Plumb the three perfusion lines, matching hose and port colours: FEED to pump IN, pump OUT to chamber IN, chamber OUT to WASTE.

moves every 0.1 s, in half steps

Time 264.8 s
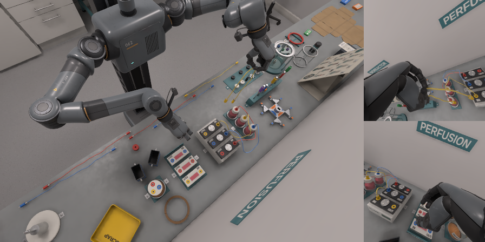C566 R518682318523595520564501423032t517522623i526572625m506571624r487541566e400638313 L585634368500600501416500554000t518461608i524449610m506455565r487458558e574623465

L434502430500502500500e509500422
L434502430500504500500e503498418
L434502430
L434500432498502500500
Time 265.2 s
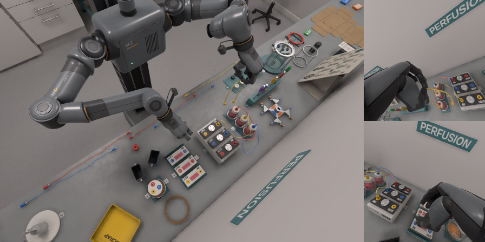C566 R518682318523595520564501423032t517522623i526572625m506571624r487541566e400638313 L571635352500600501417500555000t518461608i524449610m506455565r487458558e575623446

L438500436498502500500e488488431
L445500445e483472445
L457498455500502500500e485476457
L466498466
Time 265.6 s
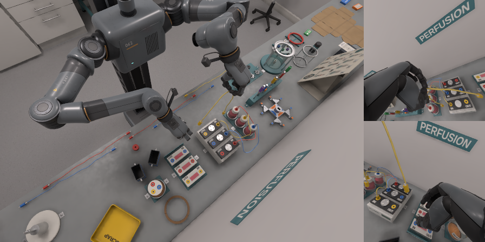C566 R518682318523595520564501423032t517522623i526572625m506571624r487541566e400638313 L558634340500600501417500556000t518461608i524449610m506455565r487458558e571619433

R502500502 L475498474498502500500
L485498483
L492500492
L498500498
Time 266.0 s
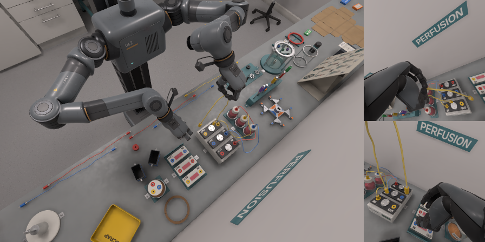C566 R518682318523595520564501423032t517522623i526572625m506571624r487541566e400638313 L554634336500600500418500557000t518461608i524449610m506455565r487458558e570618428

hold
R498498500 L500498500
hold
R500500500
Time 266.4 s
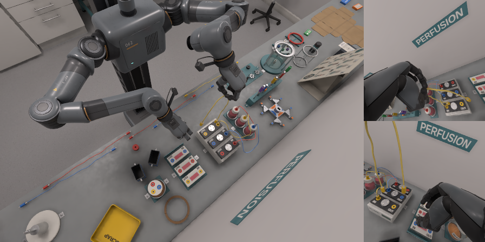C566 R518681318523595520564501423032t517522623i526572625m506571624r487541566e400638313 L554634335500600500418500557000t518461608i524449610m506455565r487458558e570618428

hold
L500500500
hold
hold
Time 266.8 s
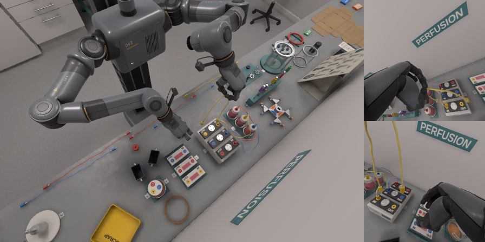C566 R518681318523595520564501423032t517522623i526572625m506571624r487541566e400638313 L554634335500600500418500557000t518461608i524449610m506455565r487458558e570618428

hold
hold
hold
hold
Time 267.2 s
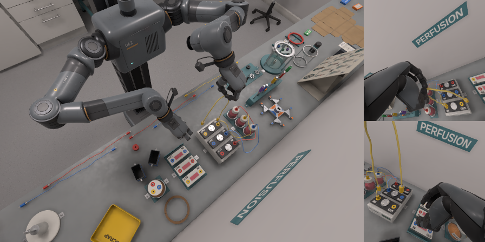C566 R518681318523595520564501423032t517522623i526572625m506571624r487541566e400638313 L554634335500600500418500557000t518461608i524449610m506455565r487458558e570618428

hold
hold
hold
hold
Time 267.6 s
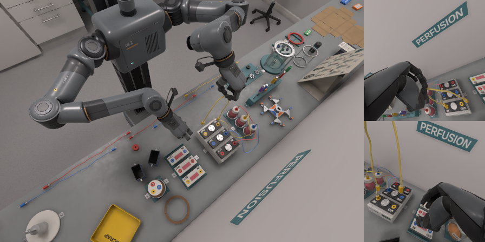C566 R518681318523595520564501423032t517522623i526572625m506571624r487541566e400638313 L554634335500600500418500557000t518461608i524449610m506455565r487458558e570618428

hold
hold
hold
hold
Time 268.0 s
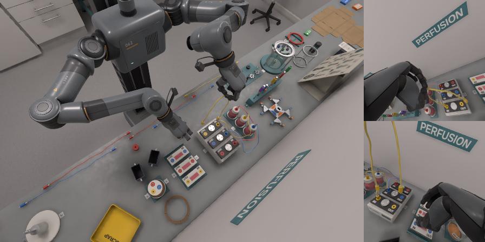C566 R518681318523595520564501423032t517522623i526572625m506571624r487541566e400638313 L554634335500600500418500557000t518461608i524449610m506455565r487458558e570618428

hold
R512498501500494500500
R528494504502488500500
R550490505504480500500
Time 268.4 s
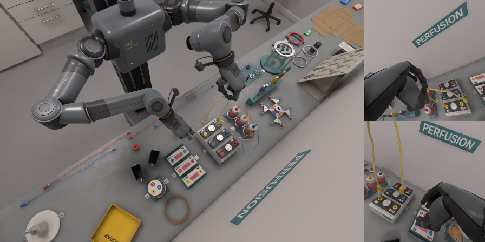C566 R521681319522595521567501426032t517522623i526572625m506571624r487541566e403638312 L554634335500600500418500557000t518461608i524449610m506455565r487458558e570618428

R568488508506472500500
R569490512506474500500
R559490518504480500500
R541494520502488500500 L500500502
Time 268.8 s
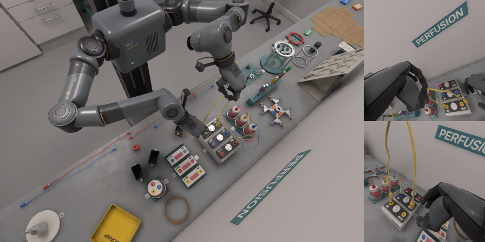C566 R535679321517594529580504440032t517522623i526572625m506571624r487541566e416640310 L555634335500600500418500557000t518461608i524449610m506455565r487458558e570618428

R525496524
R513498519
R507500512 L498498500
R504500506
